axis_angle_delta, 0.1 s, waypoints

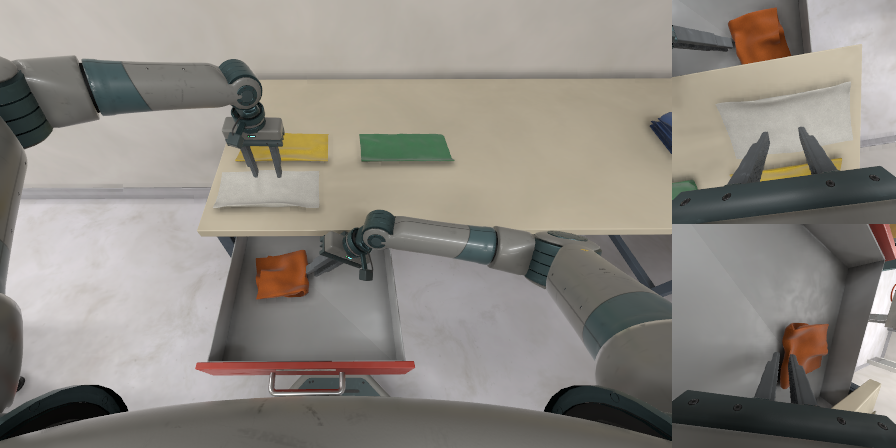R 470 62 708, -1 61 -79, -1 79 61, 17. L 683 189 882, 10 1 -100, 1 100 1, 53. Base. Head 0 55. Camera 128 0 1429, 57 0 -82, 0 -100 0

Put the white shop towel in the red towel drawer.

right position: -0.3 1.0 3.2; rotation: -1.00 -0.01 -0.02 13.4
left position: 0.0 0.1 0.0
base: 0.0 0.0 0.0
head: -0.4 -0.2
